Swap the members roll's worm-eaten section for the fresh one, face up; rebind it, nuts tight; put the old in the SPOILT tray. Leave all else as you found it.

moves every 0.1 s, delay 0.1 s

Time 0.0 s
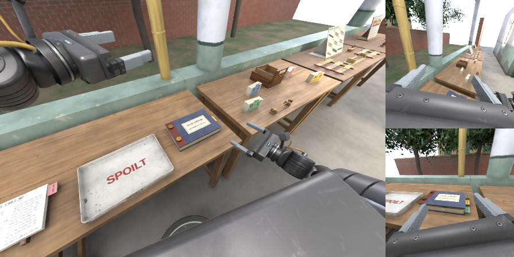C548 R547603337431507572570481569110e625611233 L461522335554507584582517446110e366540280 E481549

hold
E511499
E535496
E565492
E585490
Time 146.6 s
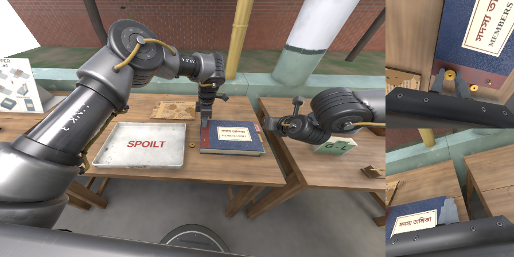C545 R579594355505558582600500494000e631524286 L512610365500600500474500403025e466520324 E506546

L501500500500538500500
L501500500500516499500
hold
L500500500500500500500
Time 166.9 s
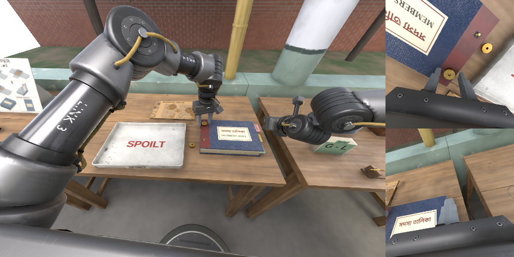C545 R579594355505558582600500494000e631524286 L511607364500600500405500468042e465513321 E506546

L480488469500461499500
L474495461499452500504
L473500459499447500500
L475505462499448500500
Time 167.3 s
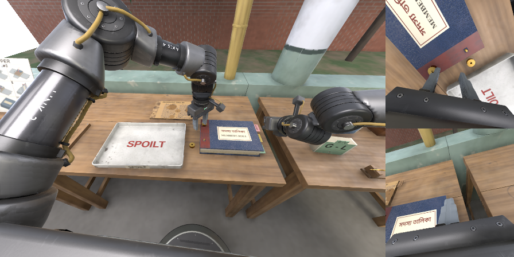C545 R579594355505558582600500494000e631524286 L503603351500600500438500422046e449510324 E506546

L482514471500456500500
L489522481499467500500
L495523491499480500500
L498518498499490500500
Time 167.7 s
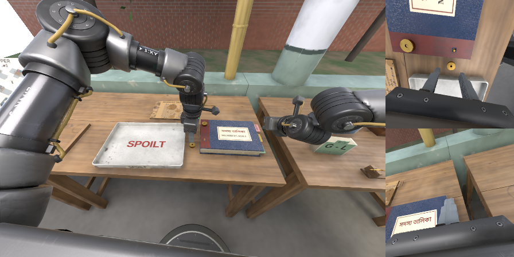C545 R579594355505558582600500494000e631524286 L496610341501600500490500401046e441516328 E506546

L500510499
L500504499
hold
hold
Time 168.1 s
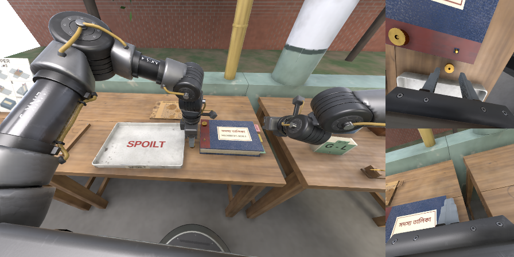C545 R579594355505558582600500494000e631524286 L496613341501600500495500400046e441518329 E506546

hold
L500505501500500500497
L500511501500500500491
L500518500
L500520501
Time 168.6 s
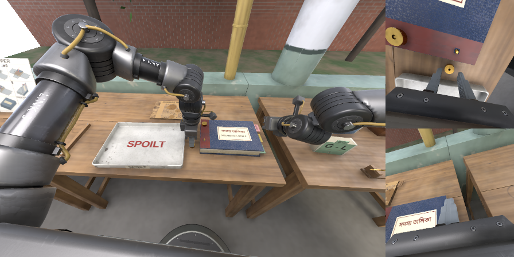C545 R579594355505558582600500494000e631524286 L496616341500600500495500400037e441521330 E506546

L501517500
L501510500501500500463
L500505500
hold
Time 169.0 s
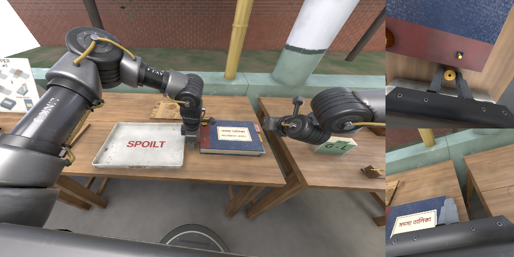C545 R579594355505558582600500494000e631524286 L496622341500600500495500400025e442524331 E506546

hold
L500501500
L500495500
L499487500500497500500
L499476499500488500500
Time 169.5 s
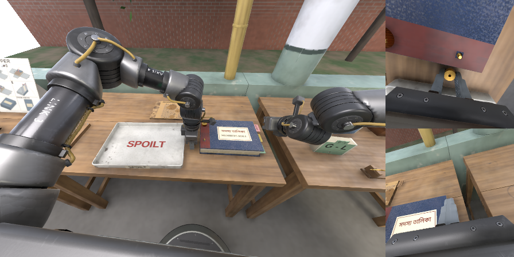C545 R579594355505558581600500494000e631524286 L496621341500600500495500400025e442523330 E506546

L500471499500477500500
L500472500500463500500
L500478500499452500500e495493498
L500481500499446500500e496494498
